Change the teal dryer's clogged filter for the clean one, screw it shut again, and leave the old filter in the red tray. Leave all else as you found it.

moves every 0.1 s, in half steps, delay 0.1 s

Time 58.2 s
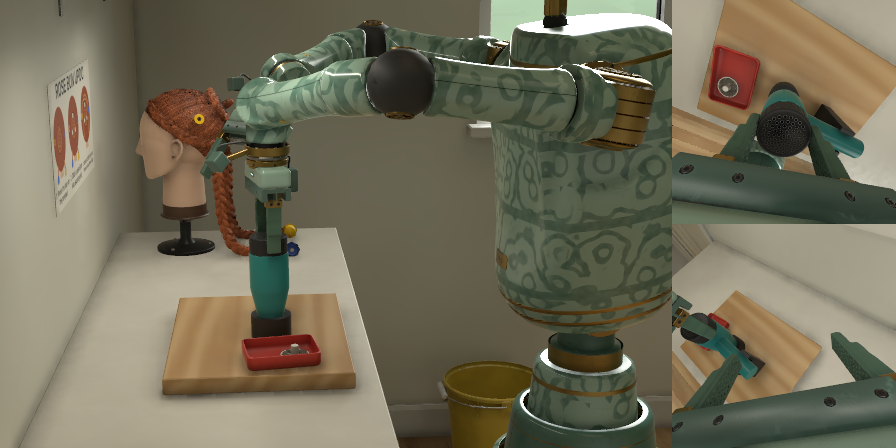C514 R455598702458572445420499560110e519548792 L474616659500600500472500596058e522545605

L502498499500502500522
hold
hold
hold
L500494500
L501472502e502492499
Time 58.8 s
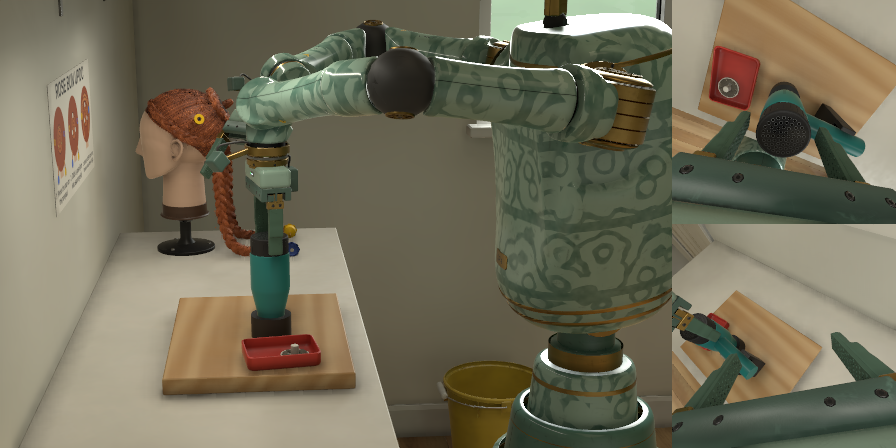C514 R455598702458572445420499560110e519548792 L475616659500600500473500596080e522544605

L502450496500502503505
L497442472500502513500
L492448446499500526505
L488464427498498534500
L488480420496500538506
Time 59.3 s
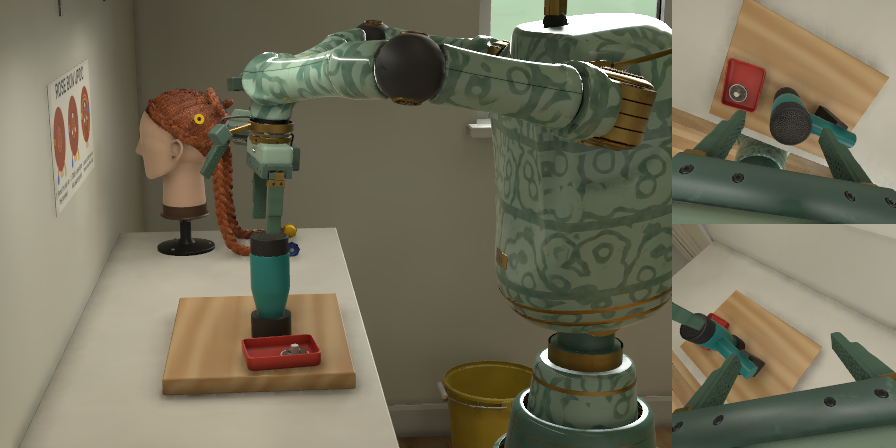C514 R455598702458572445420499560110e519548792 L473604651487599499474497596090e527537594

L487486418494500539500
L488488420496500538506
L487486418496500538500
L487486418496500538505
L488486420496500538500
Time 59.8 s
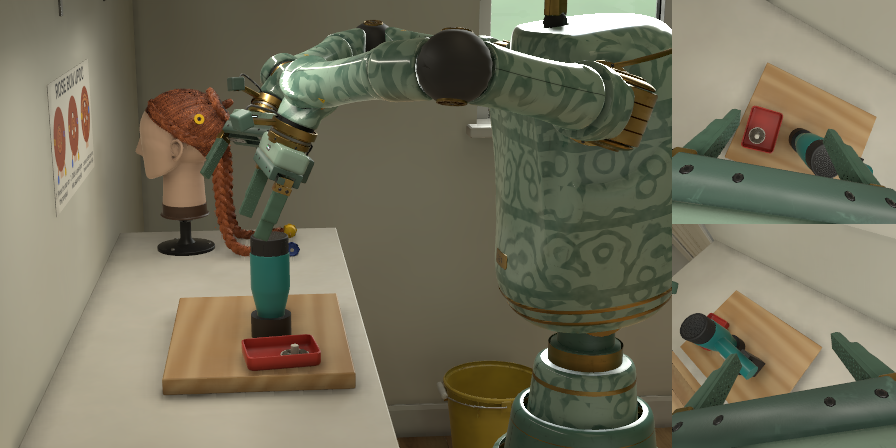C514 R455598702458572445420499560110e519548792 L469601630454589496476492597107e540537574

L490486423496500538503
L492488436495500531500
L494490455497498522500
L498494477498498511500
hold
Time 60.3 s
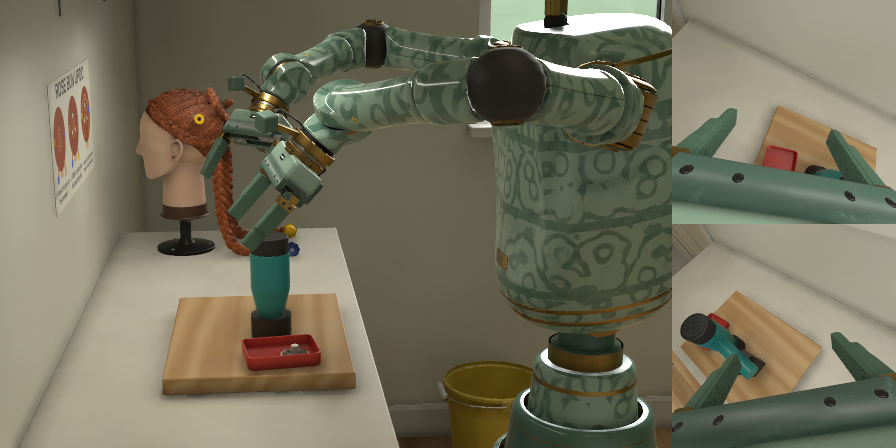C514 R455598702458572445420499560110e519548792 L466598614432573494478488597110e551541563

hold
hold
hold
hold
hold
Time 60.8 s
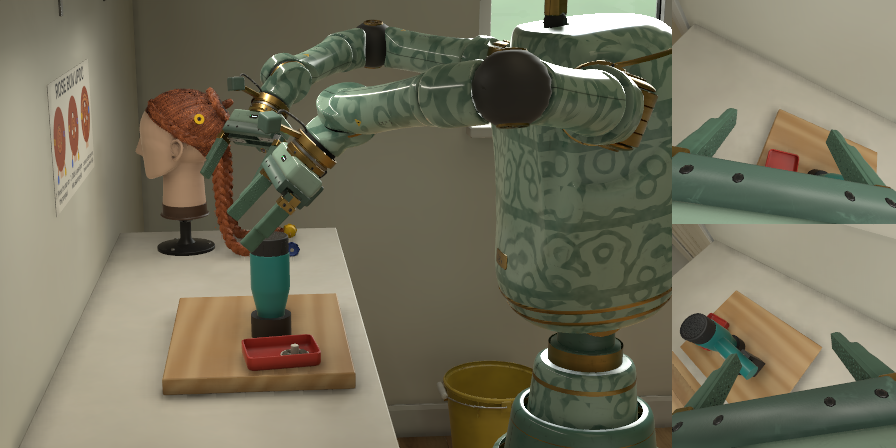C514 R455598702458572445420499560110e519548792 L466597613432573494478488597110e551541563

hold
hold
hold
hold
hold
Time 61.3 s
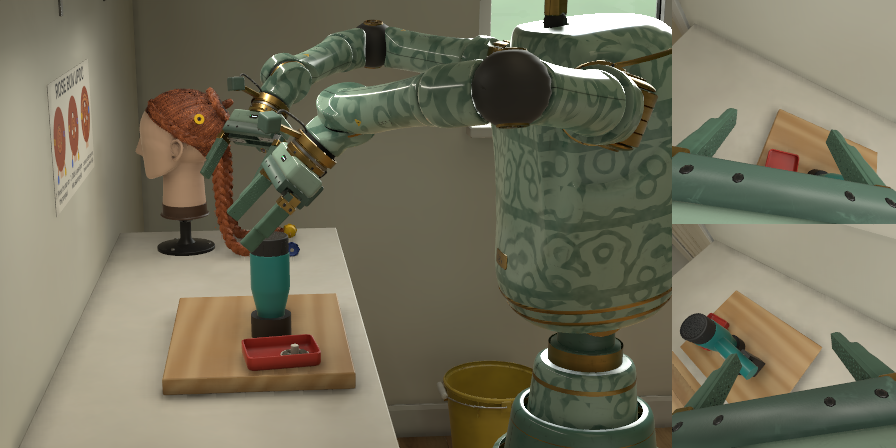C514 R455598702458572445420499560110e519548792 L466597614432573494478488597110e551541563

done
